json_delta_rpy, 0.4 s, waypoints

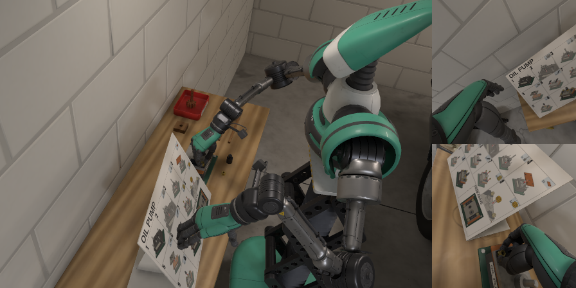R 422 -35 85, -1 1 -100, 79 62 0, 1, tips 13 35 123, 17 58 124, 6 44 64, -10 42 57, -22 41 52. L 373 465 342, 0 0 -100, -100 0 0, 96, tips 15 12 123, 21 -106 124, 4 -106 125, -13 -107 122, -28 -104 102. Base. Camera 390 1023 1132, 0 -74 -67, -99 -9 11

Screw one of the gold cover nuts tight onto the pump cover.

{"right": {"position": {"x": 0.9, "y": 0.4, "z": -0.2}, "rotation": {"roll": -0.4, "pitch": -0.3, "yaw": -3.3}, "grip": 0.04, "thumb": {"thumb_x": 1.0, "thumb_y": -2.3, "thumb_z": 0.3}, "index": {"index_x": 0.6, "index_y": 1.5, "index_z": 0.0}, "middle": {"middle_x": 0.0, "middle_y": 0.0, "middle_z": 1.7}, "ring": {"ring_x": 0.0, "ring_y": 0.0, "ring_z": 1.0}, "little": {"little_x": 0.5, "little_y": 0.1, "little_z": 0.4}}, "left": {"position": {"x": 0.2, "y": 0.3, "z": -0.2}}}
